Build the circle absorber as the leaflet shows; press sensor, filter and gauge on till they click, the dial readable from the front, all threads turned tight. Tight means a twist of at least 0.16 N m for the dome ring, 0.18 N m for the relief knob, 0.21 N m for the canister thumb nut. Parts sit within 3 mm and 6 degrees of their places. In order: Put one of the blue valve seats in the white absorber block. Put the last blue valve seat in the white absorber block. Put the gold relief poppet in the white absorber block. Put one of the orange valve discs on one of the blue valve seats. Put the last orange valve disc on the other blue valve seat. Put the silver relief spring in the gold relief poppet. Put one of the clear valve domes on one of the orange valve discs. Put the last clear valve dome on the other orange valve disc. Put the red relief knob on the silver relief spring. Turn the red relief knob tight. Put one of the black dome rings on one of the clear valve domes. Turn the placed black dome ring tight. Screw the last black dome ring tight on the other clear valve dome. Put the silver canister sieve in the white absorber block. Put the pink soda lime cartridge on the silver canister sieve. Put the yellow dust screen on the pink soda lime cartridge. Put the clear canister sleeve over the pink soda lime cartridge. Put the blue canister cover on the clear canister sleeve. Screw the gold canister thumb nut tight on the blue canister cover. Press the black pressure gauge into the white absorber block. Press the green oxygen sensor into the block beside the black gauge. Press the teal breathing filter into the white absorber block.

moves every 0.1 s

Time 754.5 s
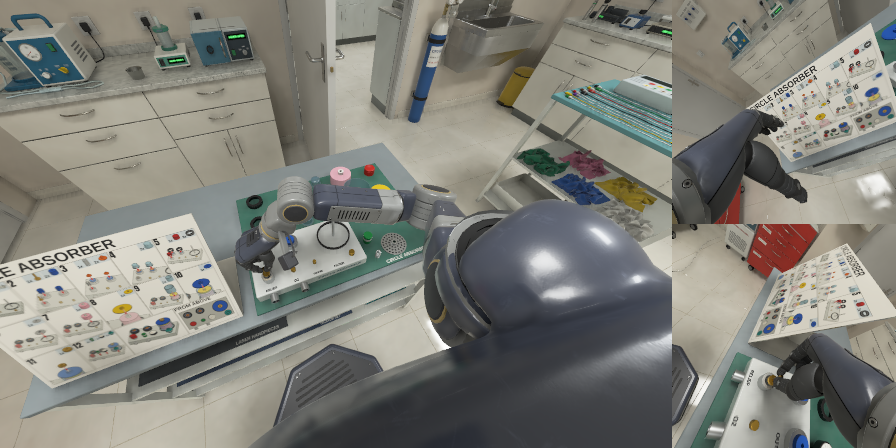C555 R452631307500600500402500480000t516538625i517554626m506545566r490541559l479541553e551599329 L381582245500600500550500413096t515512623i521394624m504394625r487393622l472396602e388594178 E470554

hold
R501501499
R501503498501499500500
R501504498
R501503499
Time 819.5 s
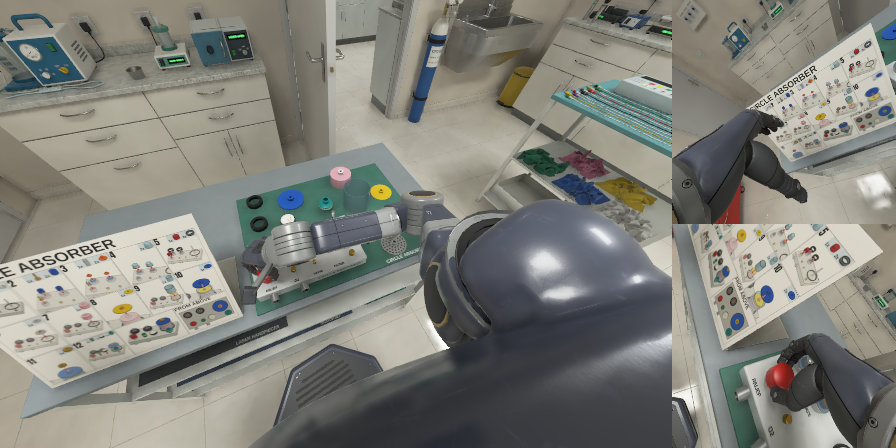C555 R452637307500600499417500555035t515522624i524572625m506572625r491540557l479541552e547602327 L381582245500600500550500413096t515512623i521394624m504394625r487393622l472396602e388594178 E470554

R502499501501554499500t500514497i499493499e447525483
R502499501500555499500t500513497m500491497r499501499
R502499500501544499500t499510498i499495499m500493498r500502499
R503499499501523500500t499508498i499497499m500495498
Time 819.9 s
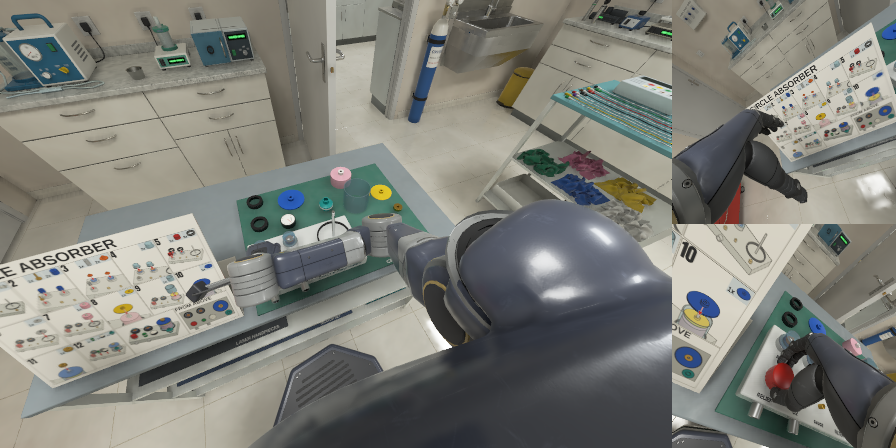C555 R453638307500600500471500596035t515522624i524572625m506572625r490542556l478542551e526612319 L381583245501600500550500413096t515512623i521394624m504394625r487393622l472396602e389594178 E470554

Rt499507499m500495499
Rt499508498m500494498
Rt499512498i499494499m500492498
Rt500507499i500496500m500496499
R502498500t500501500i500499500m500499500
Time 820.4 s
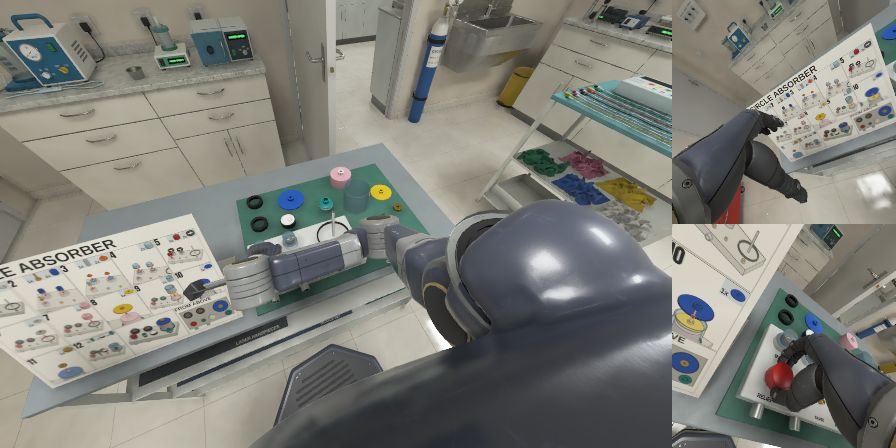C555 R453637307499600500474500596036t515522624i524572625m506572626r490543556l478542551e524612318 L381582245500600500550500413096t515512623i521394624m504394625r487393622l472396602e389594178 E470554

R501498500500489499500t500498500i500501500m500502500e508493509
R501499500500468500500t500497500i500503500m500503500
R502499500500452500500t500497500i500503500m500504500e550483520
R502499499500446500500i500502500
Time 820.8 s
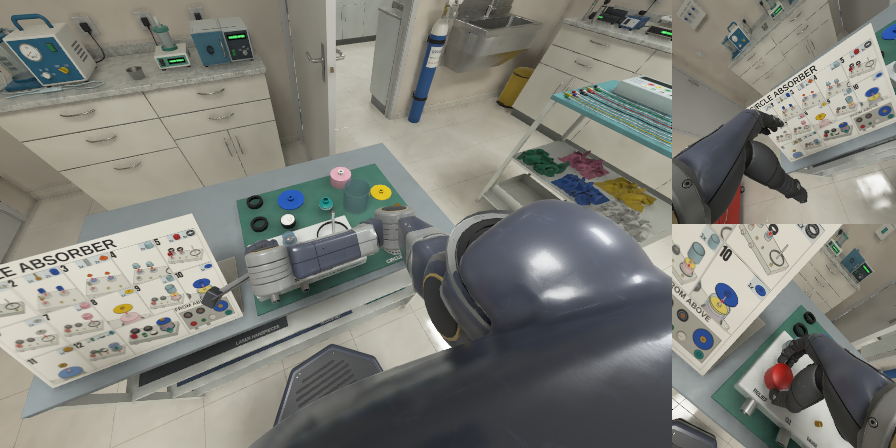C555 R453637307500600500437500578042t515518625i524575625m506575626r490543556l478542551e535608324 L381582245500600500550500413096t515512623i521394624m504394625r487393622l472396602e389594178 E470554

R502500499499445500500r500500501l500500501e550472517
R501500499499446500500r500500503l500500503
R501499499499449501500r500499503l500499503
R501499499499454501500r500498506l501498505
